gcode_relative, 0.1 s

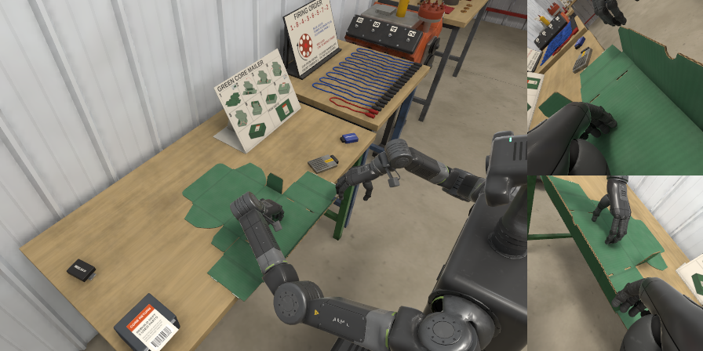R 406 -224 877, -2 0 -100, 86 50 -2, 66, tips 15 6 124, 21 87 126, 4 87 125, -12 88 122, -27 90 109. L 584 14 816, 3 -1 -100, 1 100 -1, 80, tips 15 1 124, 21 -94 125, 4 -94 125, -12 -95 122, -28 -95 107. Base. Camera 152 605 1796, 43 -56 -71, -79 -61 0

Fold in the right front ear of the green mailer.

T1 G91 G1 X15.2 Y1.0 Z0.9 A0.2 B-0.2 C-0.2 S66.1
T2 G91 G1 X0.0 Y0.0 Z0.0 A0.0 B0.0 C0.0 S78.2
